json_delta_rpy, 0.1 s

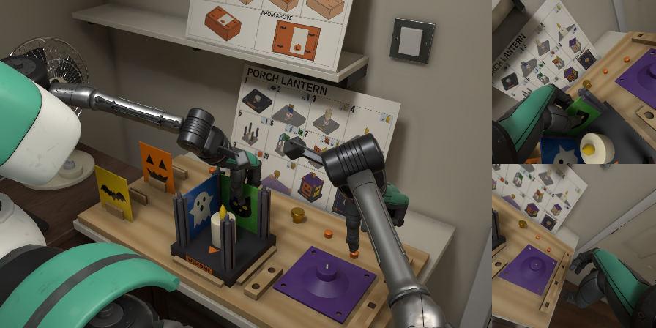R 493 -292 1045, 0 0 -100, 100 -6 0, 40, tips 15 19 124, 24 74 126, 7 74 125, -10 40 66, -21 40 59. L 564 -1 960, 2 1 -100, -99 16 -2, 0, tips 15 -39 125, 22 -56 126, 4 -53 126, -13 -51 122, -28 -51 110. Base. Camera -119 -508 1556, 69 51 -52, 59 -81 0

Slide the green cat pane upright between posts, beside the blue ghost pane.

{"right": {"grip": 0.42}, "left": {"grip": 0.03, "thumb": {"thumb_x": 0.1, "thumb_y": 1.0, "thumb_z": 0.3}, "ring": {"ring_x": 0.6, "ring_y": -1.2, "ring_z": 0.0}, "little": {"little_x": 0.0, "little_y": -1.0, "little_z": 0.0}}}
